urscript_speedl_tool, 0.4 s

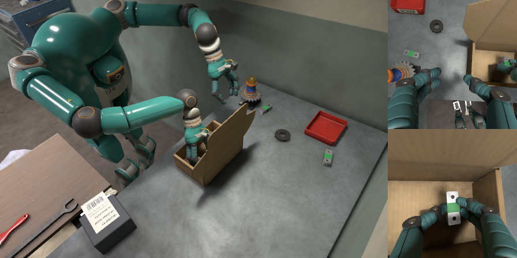R -42 735 531, 15 90 -40, -67 -21 -72, 16, tips 0 -16 145, 12 15 146, -12 18 147. L 65 605 727, 28 92 -26, -67 -1 -74, 42, tips 0 30 146, 12 -29 147, -12 -29 147. Base. Camera 1614, -7 72 69, 99 10 0

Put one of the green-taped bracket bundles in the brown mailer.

speedl(in_tool([-0.001, -0.001, 0.002, 0.00, 0.00, 0.00]), a=5) # right
rq_move(212) # right
set_thumb([0.000, -0.067, 0.028]) # right
set_index([0.000, 0.049, 0.015]) # right
set_middle([0.000, 0.062, 0.024]) # right
speedl(in_tool([0.000, 0.000, 0.000, 0.00, 0.00, 0.00]), a=5) # left
rq_move(171) # left
set_thumb([0.000, 0.000, 0.000]) # left
set_index([0.000, 0.000, 0.000]) # left
set_middle([0.000, 0.000, 0.000]) # left
set_base([0.000, 0.000, 0.000])
